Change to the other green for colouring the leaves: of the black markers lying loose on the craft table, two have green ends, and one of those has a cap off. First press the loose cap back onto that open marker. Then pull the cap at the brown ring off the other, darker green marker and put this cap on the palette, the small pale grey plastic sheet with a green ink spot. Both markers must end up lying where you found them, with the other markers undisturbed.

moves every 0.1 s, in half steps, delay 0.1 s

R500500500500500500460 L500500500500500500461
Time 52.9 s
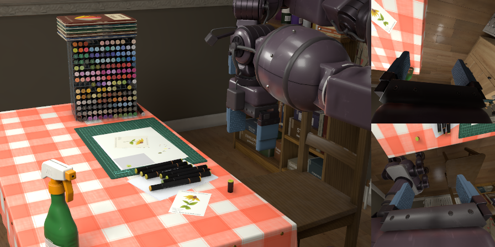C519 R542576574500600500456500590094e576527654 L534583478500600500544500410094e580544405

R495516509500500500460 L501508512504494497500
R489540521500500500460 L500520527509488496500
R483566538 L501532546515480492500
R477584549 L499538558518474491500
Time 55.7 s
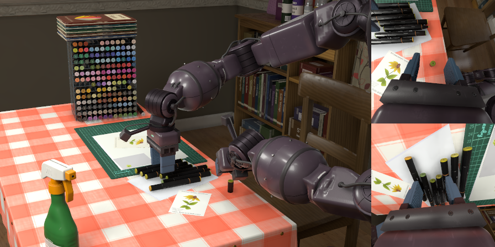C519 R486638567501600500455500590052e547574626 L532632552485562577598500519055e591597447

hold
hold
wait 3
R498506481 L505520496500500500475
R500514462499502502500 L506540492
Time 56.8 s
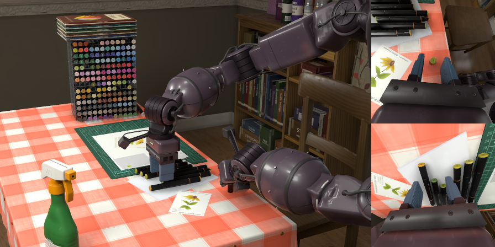C519 R486641559500600500456500590052e545578621 L533640550484562577598500520031e594600448

R500526500 L500520500
R502526501
R512516506
R523502512
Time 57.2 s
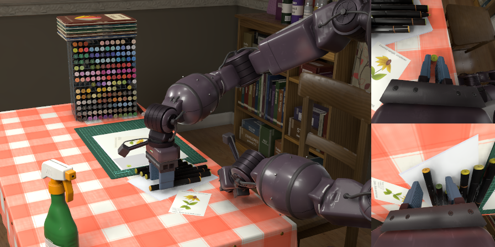C519 R486646558500600500456500590052e545581619 L533643551484561578598500520014e595602449

R530494516
R528496515
R520500510e513502514
hold
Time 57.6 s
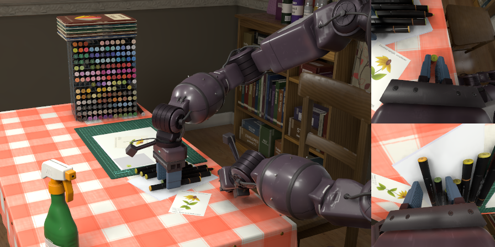C519 R491645560500600500456500590052e548580623 L533643551484561578598500520014e595602449

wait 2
R500500500
hold
R507500504 L501490498
R521500511 L500462496e485482481
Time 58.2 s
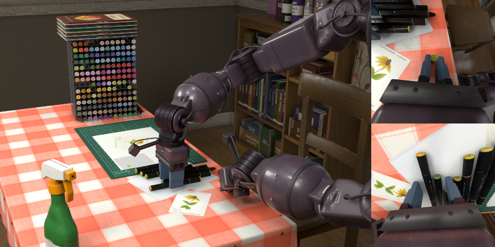C519 R492645561500600500456500590052e549580624 L533643551484561578598500520014e595602449

R536500518 L500436491497500505500
R542500519 L499434484497502514500
R542502519 L499450479497502523500
R539502520 L497468480495504531500
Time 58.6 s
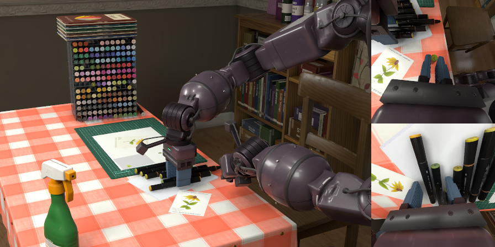C519 R498645563500600500456500590052e552578628 L533633549482562577598505519014e592598444

R530494516 L498478483492504537500
R512476506 L496480482491504540500e506498471
R506472505 L496478478493502539500e509500469
R519484519 L497478476493504539500
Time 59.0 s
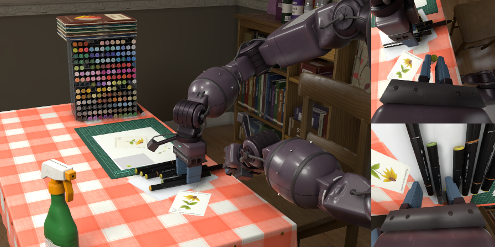C519 R504644566499600500456500590052e555575633 L532628545469560574594529516014e593598438

R542496537 L499478475491504538500
R559500551e543466547 L499476475491504538500
R567502557e550460551 L498476474493502539500
R570502561e551454549 L498476474493504539500
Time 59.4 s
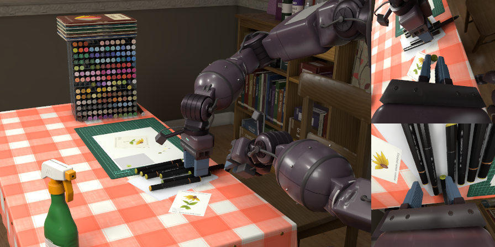C519 R511641572499600500456500590052e560569639 L532623540456553572584554512014e596599432

R563500557 L499476477493504539500
R552500547 L497476476493504539500
R536502530501502498500 L498476474493502539500
R518502514 L498474474493502539500e523510478
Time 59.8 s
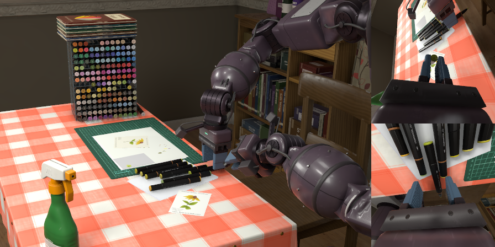C519 R523642583499600500456500590052e569560648 L531618535444543571566575506014e601602428

R504502505 L499474475491502538500e522508480
L499474477491504538500
L499474475493504539500
L499476475493504539500
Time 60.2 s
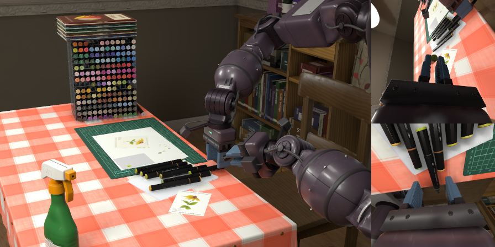C519 R526642585500600500457500590052e570558649 L531613530436531570544590500014e605604424

L501482480495502531500
L500490491496502516500
L499496497
L498500499500500500500
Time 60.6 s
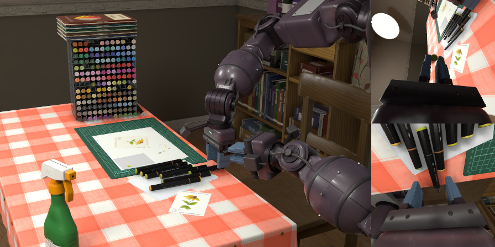C519 R526642585500600500457500590052e570558649 L531609526432520571524597496013e609605421

hold
hold
hold
R499510502500498500482 L500490491496502516500
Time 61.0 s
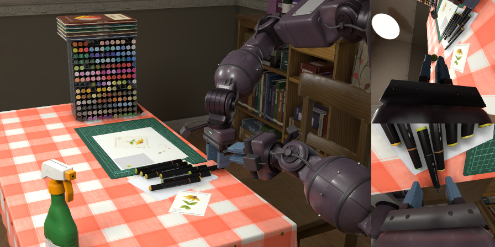C519 R526642585500600500457500590052e570558649 L531609526432520570524597496013e610606421

R500520504500496500500 L500480482493502530500
R499526506500494500500 L500476478494502533500
R497524505500494500500 L502480483495502527500
R498516504 L501488489498502517500
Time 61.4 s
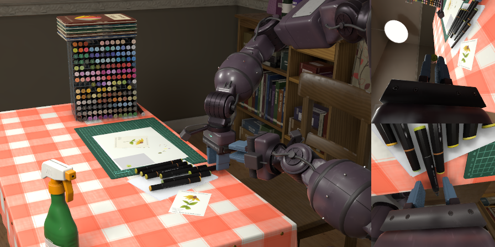C519 R525645586500600500455500589034e571560649 L531606523430511571509599493013e613607420

hold
hold
R500500500500500500466
hold
hold
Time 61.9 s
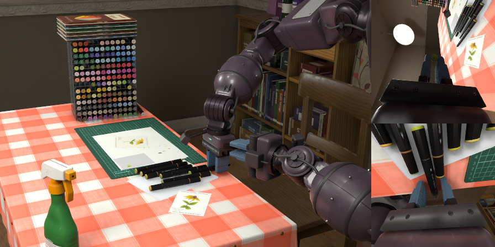C519 R525647586500600500453500588034e571561648 L531604522430507571501600492013e614608419

hold
hold
hold
hold
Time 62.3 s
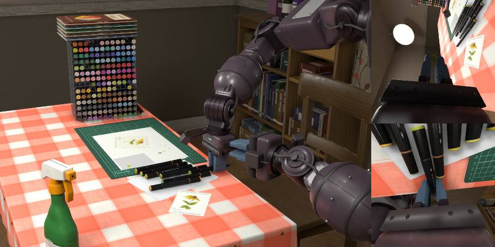C519 R525647586500600500453500588015e571561648 L531604522430507571501600492013e614608419

hold
R500478500
R498456499
R495442493
R492444480498502499500
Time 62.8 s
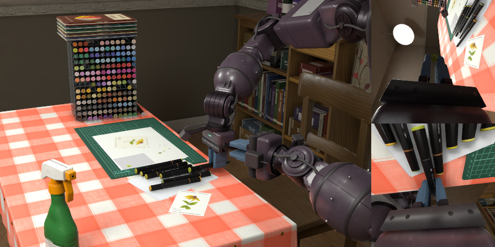C519 R525643586500600500453500588015e570558649 L531604522430507571501600492013e614608419

R481450459494510499500
R473458439488518496500
R467464420485522494500
R463464411485522494500e467554467
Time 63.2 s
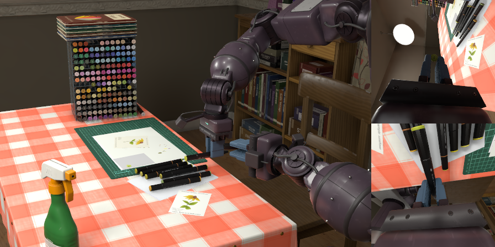C519 R521632577501600495461505592015e565557646 L531604522430507571501600492013e614608419

R461462406484522496500e463560458
R459462405484522496500
R460462407484522496500
R462462408484522496500
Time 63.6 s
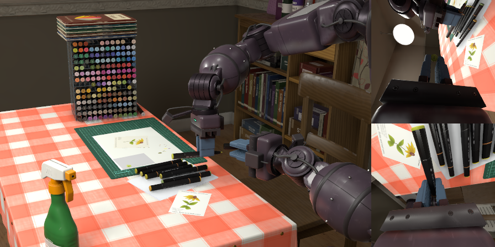C519 R513624558503599484475516596015e557568637 L531604522430507571501600492013e614608419

R467466411487520495500
R477472414488516496500
R488482422494510499500
R496486433
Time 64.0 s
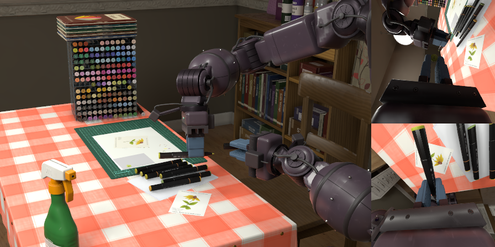C519 R508619543503597476487525596015e550574629 L531604522430507571501600492013e614608419

R501492458
R500498482
hold
hold
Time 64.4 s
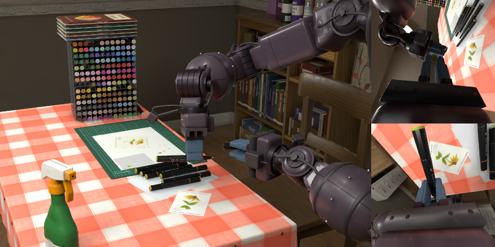C519 R507617534502597475489526596015e546578622 L531604522430507571501600492013e614608419

hold
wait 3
L500522504
L502544510
L502558514
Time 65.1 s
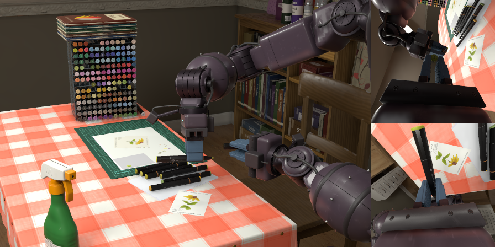C519 R507617534502597474489526596015e546578622 L531605522430507571501600492013e615609420

L501554512
L501534507
L501514503
hold
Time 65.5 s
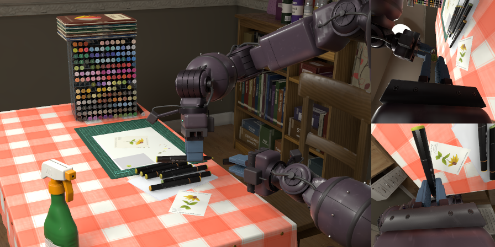C519 R507617534502597474489526596015e546578622 L532616524430507571501600492013e619614425

hold
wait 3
L496502516
L493504535e487502529
L491504547
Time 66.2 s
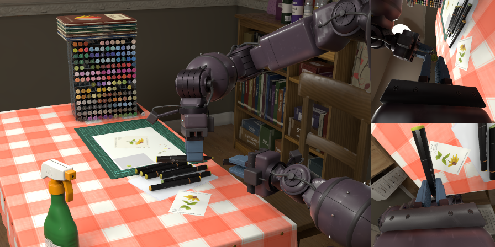C519 R507617534502597475489526596015e546578622 L531616525430507571501600492013e619614426

L491502543
L489502526
L484500510
L479500498
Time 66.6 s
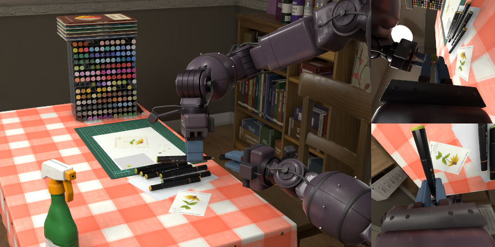C519 R507617534502597474489526596015e546578622 L530616533430507571501600492013e616614433

L479500496
L479500496
L481500497
L488500498
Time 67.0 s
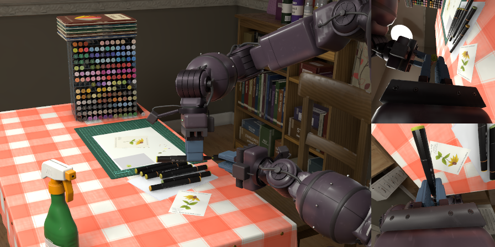C519 R507617534502597474489526596015e546577622 L525617533430507571501600492013e613613434

hold
hold
hold
L494500499
L487500500
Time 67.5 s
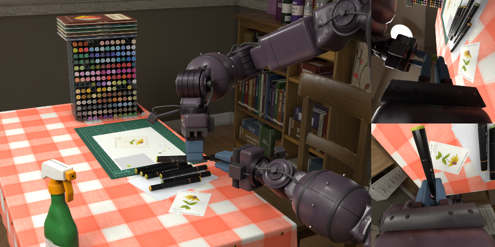C519 R507617534502597474489526596015e546577622 L524617533430507571501600492013e612612434

L482500500
L483500498
L484500496
L483500498
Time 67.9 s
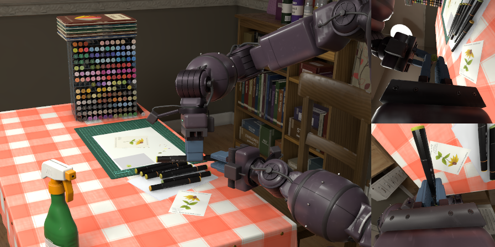C519 R507617534502597474489526596015e546577622 L521617532430507571501600492013e610611434

L481500497
L479500496
L482500495
L486500497
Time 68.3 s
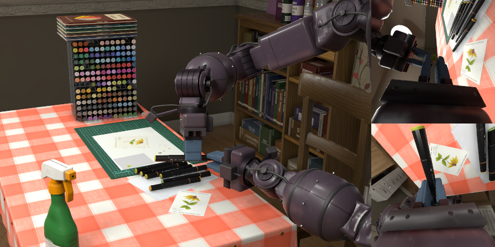C519 R506617534501597474489526596015e546577622 L519617532431507572501600492013e607609434

hold
hold
L495500497
L503500499
L509500500
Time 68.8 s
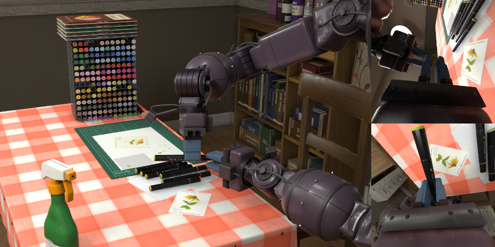C519 R506617534501597474489526596015e546577622 L519616532431507572501600492013e607609434

L512500499
L509500500
R499500502500500500500
hold
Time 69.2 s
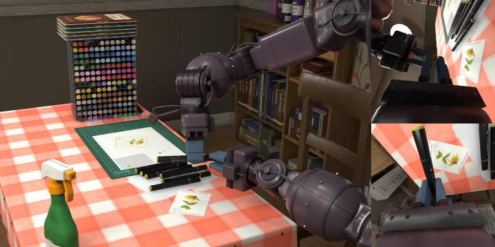C519 R508617534503597474489526596015e546578622 L520617532430507571501600492013e610611435

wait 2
L500500500
L498500499500500500510
L498500499500500500509
hold
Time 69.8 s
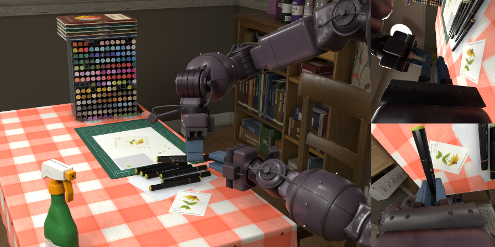C519 R507617534503597474489526596015e546577622 L520617532430507571501600492022e610611435

hold
R500502504 L503500499500500500511
R499504529e517496520 L518498496
R500508556 L534498491
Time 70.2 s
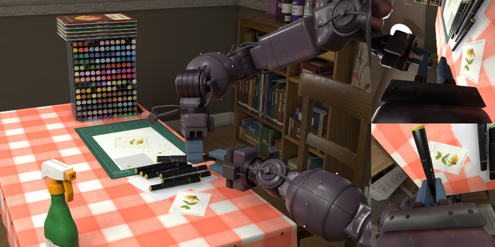C519 R507617534503597474489526596015e546577623 L520617532430507571501600492022e610611435

R511516580504494502500 L531498493
R522524588510486503500
R533534593516480504500 L502500501
R540538597518478505500
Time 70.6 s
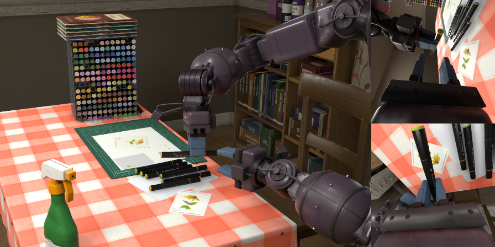C519 R511622553503598480481520596015e555570635 L525616531430507571501600491034e613612432

R544538597518478505500e549452557
R543538599516480504500 L500500500
R543538599516478504500
R543538596516478504500
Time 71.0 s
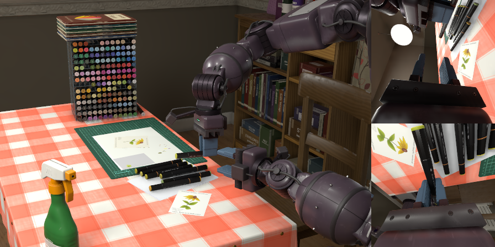C519 R520629572502600492466508594015e564559646 L525616531430507571501600492034e613613432

R537536580513482505500
R528536559512486504500
R514542534
R505548516
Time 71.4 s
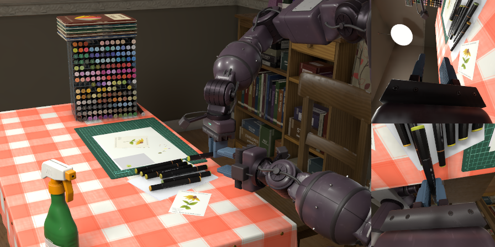C519 R525636584500600499457500590015e569553649 L525616531430507571501600492034e613613432

R503544504
R500534500
R501528498
R500526500500500500513
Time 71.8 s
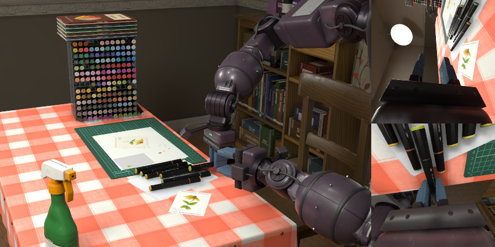C519 R525644585500600500457500590015e570558649 L525616531430507571501600492034e613613432

R500518500e506520497
hold
hold
hold
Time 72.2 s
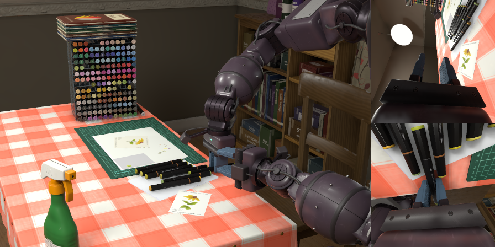C519 R525647585500600500457500590028e571562648 L525616531430507571501600492034e613612432

hold
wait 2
R500478500
R504462502
R522464505
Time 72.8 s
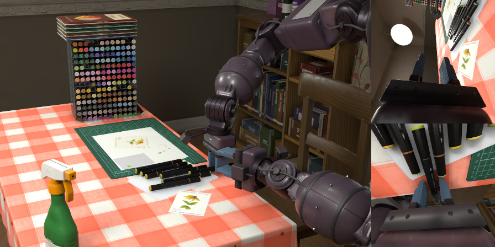C519 R526646585500600500457500590028e571561648 L525616531430507571501600492034e613613432

R548484511
R572496517
R584498521e537462524
R580498519
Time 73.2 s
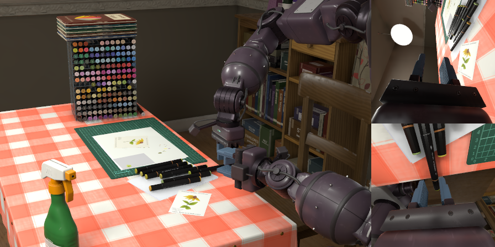C519 R534641587500600500457500590028e574553652 L525616531430507571501600492034e613612432

R566500516
R537508508
R515520501
R502526501
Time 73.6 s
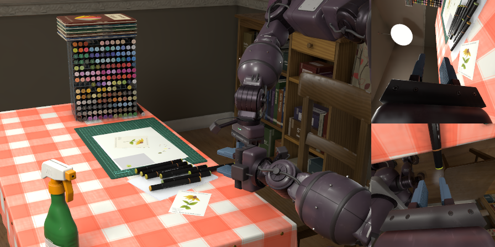C519 R547641590500600500456500590028e579547655 L525616531430507571501600492034e613613432

R496524500
R482514491
R466506483
R453500478
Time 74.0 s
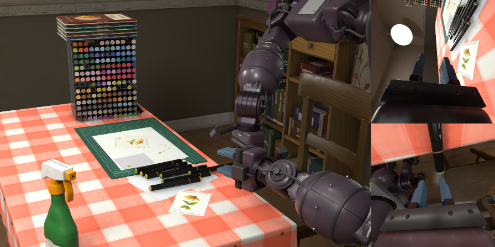C519 R545646589500600500457500590028e579554654 L525616531430507571501600492034e613613432

R451500477
R454500476
R454500476
R453500478
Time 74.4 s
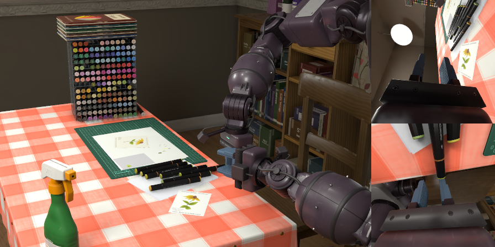C519 R537646585500600500457500590028e575558651 L525616531430507571501600492034e613613432

R456496480
R472476488e488502494
R491458495500500500517
R490454493
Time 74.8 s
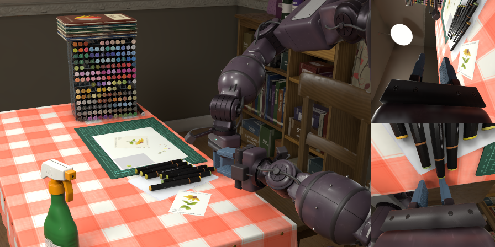C519 R528644582500600500457500590028e571562648 L525616531430507571501600492034e613613432

R476466485500502500500
R476484485
R489494494
hold
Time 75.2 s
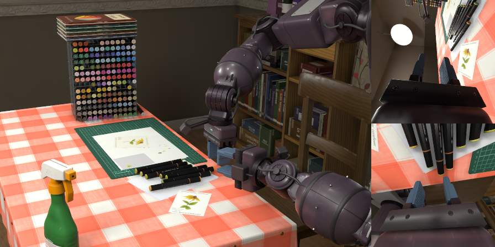C519 R525637579500600500457500591045e568559648 L525616531430507571501600492034e613613432

hold
R500502500
hold
hold
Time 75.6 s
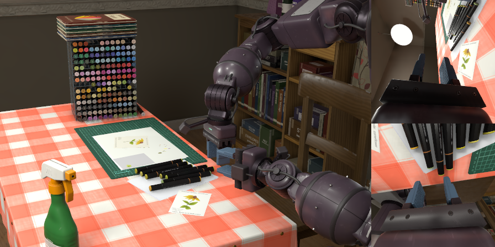C519 R525637579500600500457500590045e568559648 L525616531430507571501600492034e613613432

hold
R506506488
R515512476
R519516467
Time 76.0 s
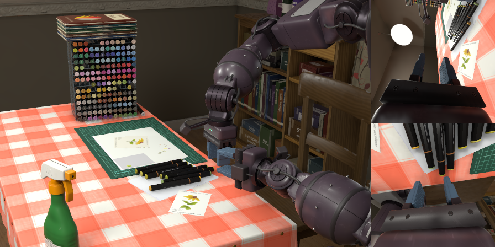C519 R526638578500600500457500590045e568560647 L525616531430507571501600492034e613613432

R516516470
R512520481
R504524493
R501526498
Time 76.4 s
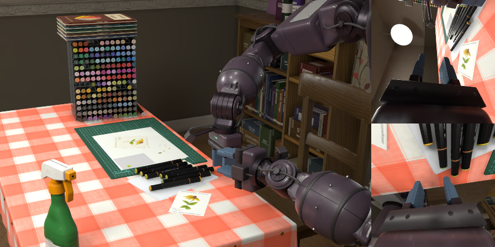C519 R529642573500600500457500590045e568567645 L525616531430507571501600492034e613613432

R498524499
R486514493
R471506487
R458500481
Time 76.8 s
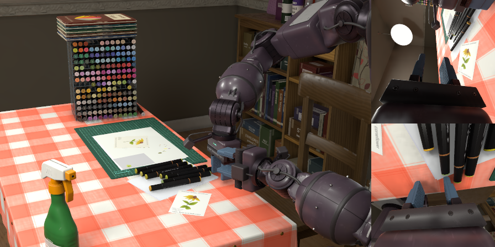C519 R527646572500600500458500591045e568569644 L525616531430507571501600492034e613613432

R458500481
R458500481e479522476
R458500481e482524475
R458500481
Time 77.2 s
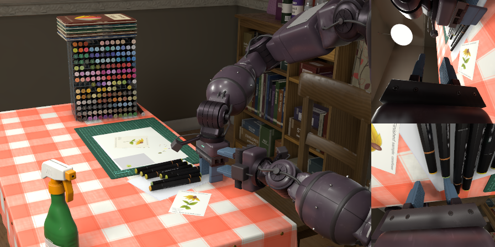C519 R518646568500600500458500591045e562574638 L525616531430507571501600492034e613613432

R458500481
R458500481
R457498478
R459500479
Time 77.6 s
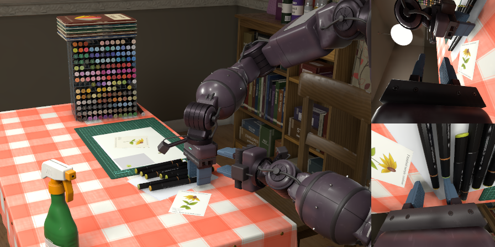C519 R509646564500600499458501591045e557577633 L525616531430507571501600492034e613613432

R464496483502500501500
R480484492
R492468498
R478474495
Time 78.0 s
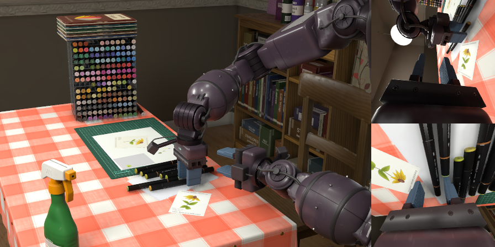C519 R505644562500600500458500591045e554578630 L525616531430507571501600492034e613613432

R448488487e475508474
R419500478e462520451
R405502476e454520440
R397498474e447512432
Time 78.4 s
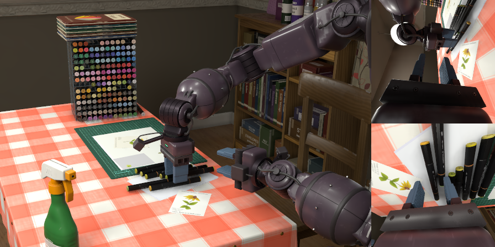C519 R493641559500600500458500591045e550579625 L525616531430507571501600492034e613613432

R398500475e447510428
R406500476
R426502482
R456500489
